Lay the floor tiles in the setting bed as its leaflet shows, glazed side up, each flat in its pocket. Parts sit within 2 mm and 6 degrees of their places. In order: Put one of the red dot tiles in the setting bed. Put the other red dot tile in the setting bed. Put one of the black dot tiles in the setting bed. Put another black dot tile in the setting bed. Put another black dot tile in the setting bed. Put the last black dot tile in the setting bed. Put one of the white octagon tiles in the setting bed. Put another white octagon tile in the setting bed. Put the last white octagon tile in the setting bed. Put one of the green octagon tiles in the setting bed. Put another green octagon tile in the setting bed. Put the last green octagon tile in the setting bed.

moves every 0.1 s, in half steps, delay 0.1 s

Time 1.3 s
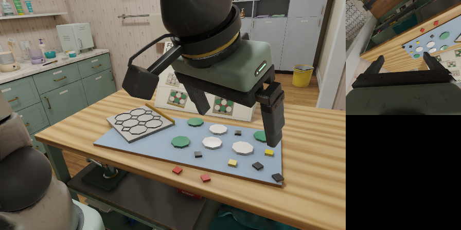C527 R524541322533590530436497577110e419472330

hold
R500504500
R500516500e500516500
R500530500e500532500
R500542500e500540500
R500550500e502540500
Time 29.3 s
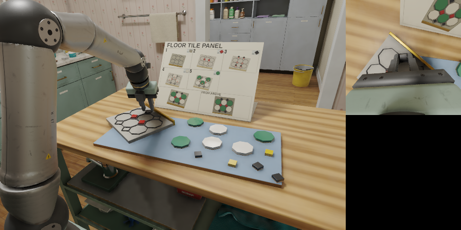C527 R471593453506593535599500483028e440506352

R531474468500510500500
R550478447500516500500
R567482431500522500500
R574486424500524500500
R574492422500524500500
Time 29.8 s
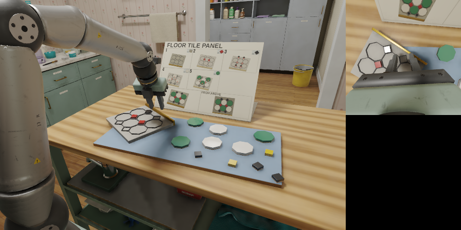C527 R483587440511593535595500470032e436504345

R574494422500524500500
R574494422498524500500
R574496422498524500500
R574498422498524500500
R574500422500524500500
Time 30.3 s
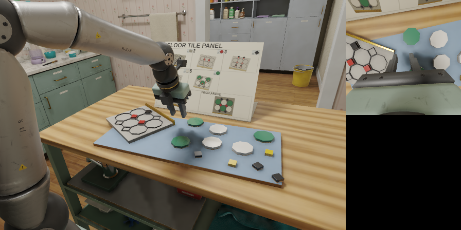C527 R504586418518593531586500449032e434503338

R574500422500524500500
R574500422500524500500
R574502422498526500500
R574504422498526500500
R574504422500524500500
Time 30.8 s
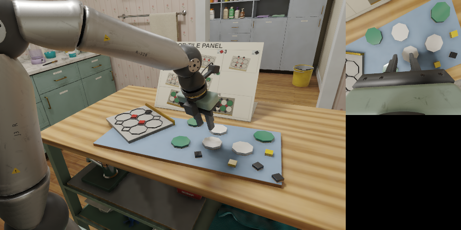C527 R525586397525594525571500430032e436503336

R574506422500524500500
R572508422500524500500
R572510422498524500500
R572512424498524500500e543510496
R560514436500520500500
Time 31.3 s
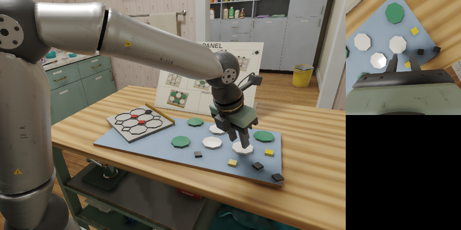C527 R545588375529594519554500416032e445505337

R546516450500514500500
R526514474500508498500
R514512488500504498500
R505506495
hold
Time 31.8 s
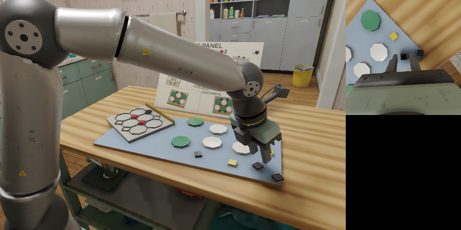C527 R554591366531594516545500411032e452507336

hold
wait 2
R500516500
R500530502500498500500
R500528502
R498518500500498500500
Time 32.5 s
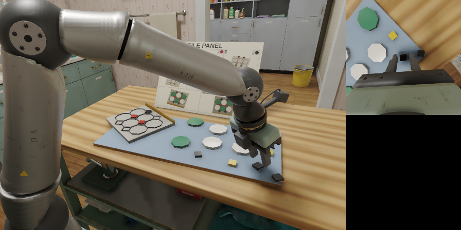C527 R554595366531594516546500411032e454507337

R500510500
R500506500
hold
hold
hold
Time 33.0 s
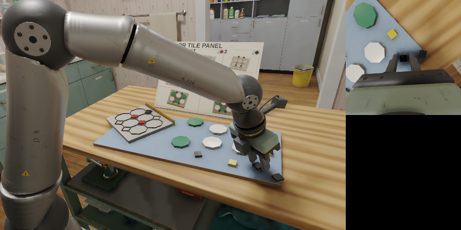C527 R554598366531594517547500412032e455507337

R500500500500500500468
hold
hold
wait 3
R500488500
R498476502
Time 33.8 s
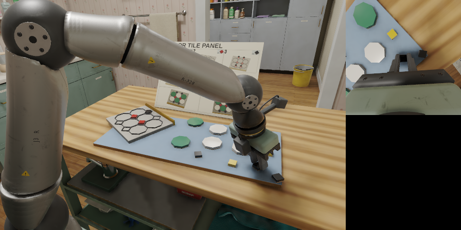C527 R554598366531594517547500412019e455507337

R487466508
R471462516500498500500
R445466530500496500500
R423470543500492500500
R412476550500488502500
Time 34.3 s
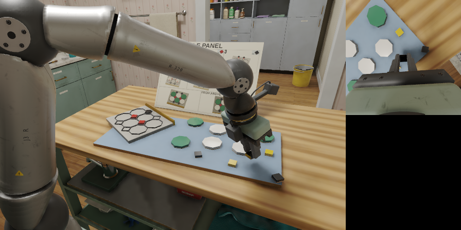C527 R547589370531593517548500412019e447505336

R409484551500486502500
R409490551500486500500
R409490551500484500500
R409492551500480502500
R409496551500478502500
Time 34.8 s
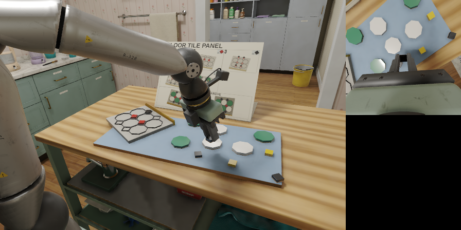C527 R522585383529593521559500419019e429502332

R409498551500478500500
R409498551500476500500
R407500553500474502500
R407502553500474502500
R408504551500472502500
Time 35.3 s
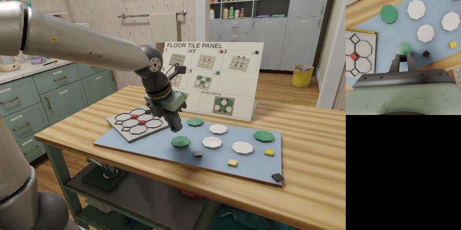C527 R497584398523594526575500434019e417503326

R408504551500470500500
R407506553502468500500
R407508553502466502500
R412512550500464502500
R416514546500464500500
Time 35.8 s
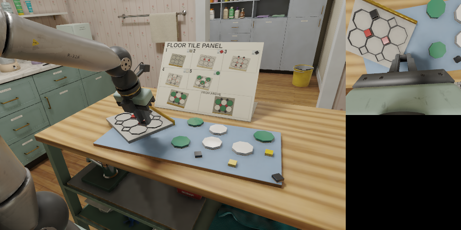C527 R471586412515594532591500459019e413503323

R432514538500470500500e503500507
R449514529500478500500e502498510
R471514518502486502500
R485512508502492502500
hold
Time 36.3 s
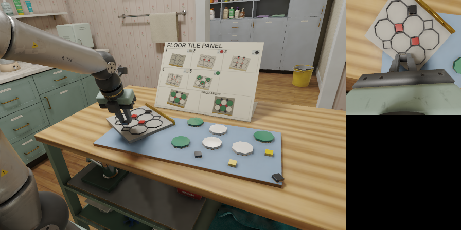C527 R455589421506594534598500482019e415503324

R498502500
hold
hold
hold
R500512500
R500522498
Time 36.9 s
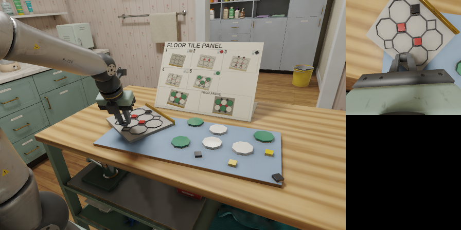C527 R454591421505594535599500483019e415503324

R500522498
R500512500500500498500
R500506500
R500504500500500500510
R500502500500500500506
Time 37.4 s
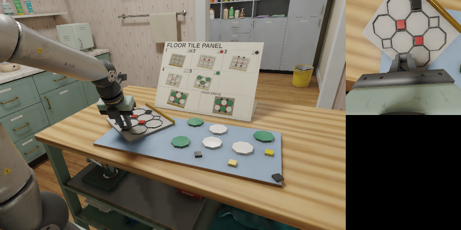C527 R454595421506594535599500484021e416503326

hold
R500500500
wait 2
R500488500
R502476498500502500507
R520472489500506500500
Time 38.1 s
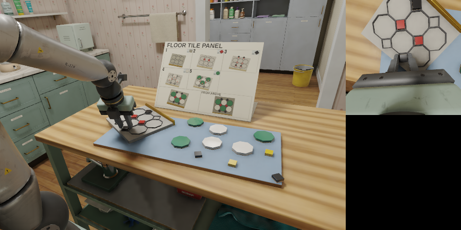C527 R454594421506594535599500484025e416503325

R540474476500512500500
R567478459500520500500
R587482446500526500500
R596488441500530500500
R596490439500530500500
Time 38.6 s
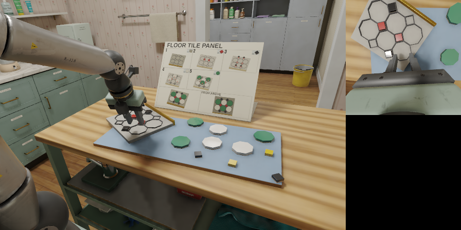C527 R468587413511594534595500469032e413503322

R598494440500530500500
R598496440500532500500
R598496440498532500500
R596498439498530498500
R598500440500530498500
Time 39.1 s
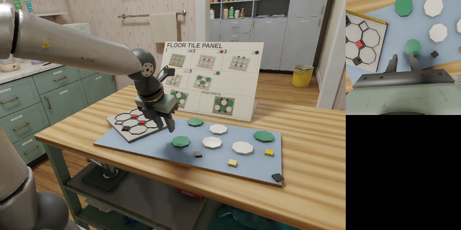C527 R495585396520594529582500443032e416503325

R596500439500530500500
R598500440500530500500
R596502439500530498500
R596504439498530498500
R596504439498530500500
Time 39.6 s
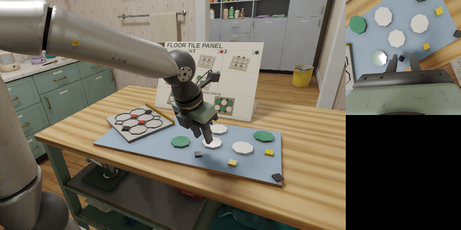C527 R522586379527593523563500422032e427502330

R596506439500530500500
R596508439500530498500
R596510439500530498500
R594512441500530498500
R578514451500526498500
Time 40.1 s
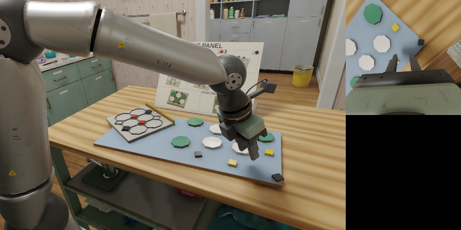C527 R548588363533594514538500408032e445505336

R558516464500518500500e548516503
R536514477500510500500e533510499
R518512489498506498500e516506500
R504506499
hold
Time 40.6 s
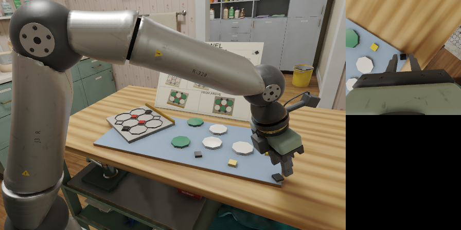C527 R562591354535593508524500403032e457508337

hold
hold
hold
R500514502
R499528504
R500528502
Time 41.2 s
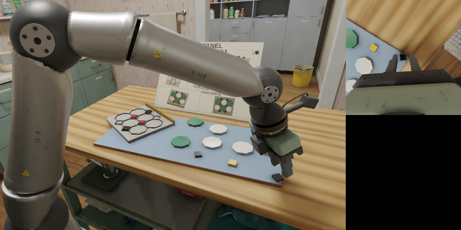C527 R562593354535593508523500403032e457508337

R500520500
R500512500
hold
R500502500
hold
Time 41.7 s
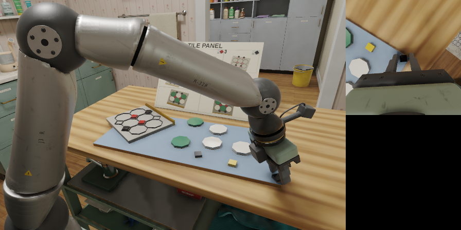C527 R562598354535593508523500403032e458509338

hold
hold
R500500500502500500468
hold
hold
hold
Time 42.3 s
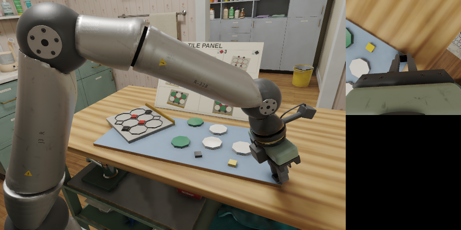C527 R562598354535593509523501403019e459509338

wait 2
R500488500
R498476502
R488466512500494500500
R476462527500488500500
R454464548498482500500
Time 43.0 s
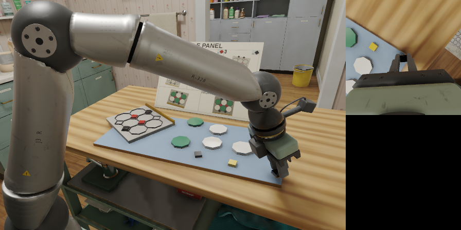C527 R561593355535593509525500403019e456508337

R437470568500476502500
R428478576500470502500
R428484576500470500500
R425488580500470500500
R426490578500470500500
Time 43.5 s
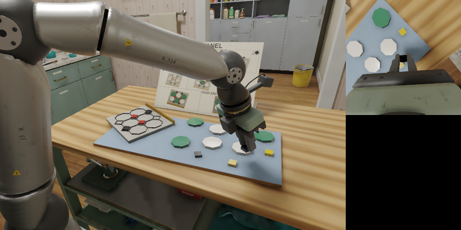C527 R545586373532593517547500412019e444504336

R426494578500470502500
R426496578502468502500
R428498578502468500500
R426498578500470500500
R423500580500470500500
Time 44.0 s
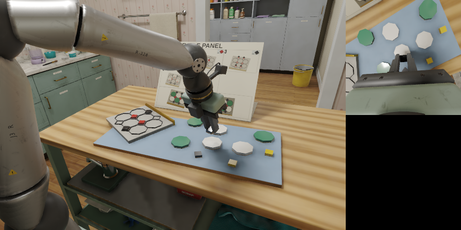C527 R524584394526593525571500429019e435503335

R426502578500470500500
R426502578500470502500
R426504578500468502500
R426506578502468500500
R428506576502470500500
